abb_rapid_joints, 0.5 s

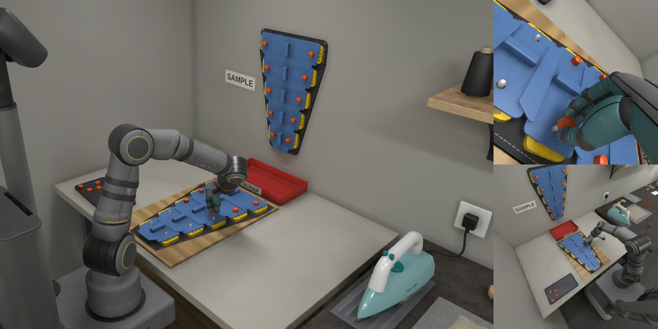R joints -26 16 -39 109 52 67 -111, 445 48 50, 0 0 -100, 27 96 0, 11, tips 13 25 105, 18 49 106, 3 47 105. Torso joints 483. Base. Camera -379 -830 809, 66 60 -44, 69 -73 4
MoveAbsJ [-26.4,16.0,-39.3,108.9,52.2,67.1,-111.2], vmax, fine, tool0;
g_MoveTo 10.7;
Set_thumb [12.5,24.9,104.6];
Set_index [17.9,49.0,105.9];
Set_middle [3.2,47.3,105.4];
Set_torso [483.0];
Set_base [0.0,0.0,0.0];

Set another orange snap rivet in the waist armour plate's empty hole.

MoveAbsJ [-25.7,17.2,-38.6,109.8,53.7,65.9,-113.1], vmax, fine, tool0;
g_MoveTo 0.0;
Set_thumb [13.6,31.1,103.3];
Set_index [17.4,43.8,104.4];
Set_middle [3.3,46.0,104.9];
Set_base [-0.1,0.0,0.0];
